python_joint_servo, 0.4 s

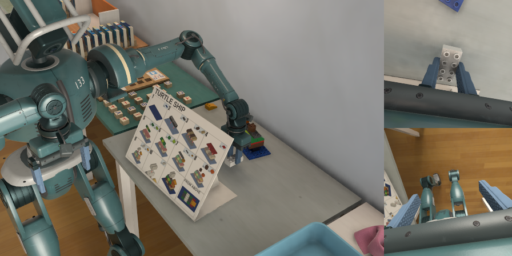R joints 116 41 -87 120 -62 97 -98, 330 -124 1112, 0 0 -100, 0 -100 0, 110. L joints 51 92 -79 100 -94 62 94, 324 519 815, 1 1 -100, 100 -10 1, 31. Torso joints 388. Base. Camera 1105 -446 1795, -59 57 -57, 69 73 1
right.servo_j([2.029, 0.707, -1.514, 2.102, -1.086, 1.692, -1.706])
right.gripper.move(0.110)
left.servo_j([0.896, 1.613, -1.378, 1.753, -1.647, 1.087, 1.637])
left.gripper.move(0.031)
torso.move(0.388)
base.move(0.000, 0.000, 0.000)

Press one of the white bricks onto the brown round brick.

right.servo_j([2.028, 0.707, -1.515, 2.103, -1.088, 1.690, -1.706])
left.servo_j([1.091, 1.765, -1.361, 1.687, -1.511, 1.295, 1.293])
left.gripper.move(0.017)
